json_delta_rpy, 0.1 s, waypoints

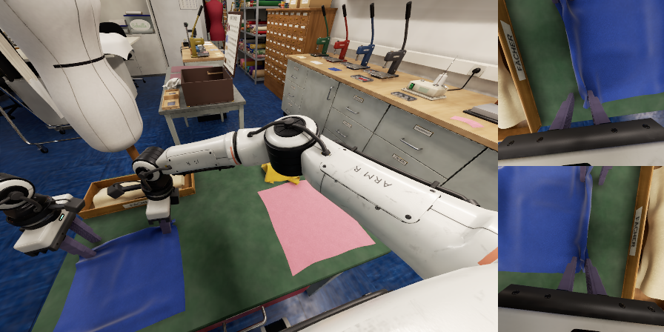R 473 149 797, 0 20 -98, 100 -1 0, 21. L 472 358 794, 0 0 -100, -100 1 0, 34. Base. Head -17 43. Camera 149 -25 1298, 70 -22 -68, -30 -95 0

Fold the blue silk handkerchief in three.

{"right": {"position": {"x": 6.3, "y": 0.1, "z": 0.0}, "rotation": {"roll": 0.6, "pitch": -0.2, "yaw": 0.0}, "grip": 0.29}, "left": {"position": {"x": 6.3, "y": 0.1, "z": -2.0}, "rotation": {"roll": 0.5, "pitch": 0.0, "yaw": 0.1}, "grip": 0.31}, "head": {"pan": -0.4, "tilt": 0.5}}
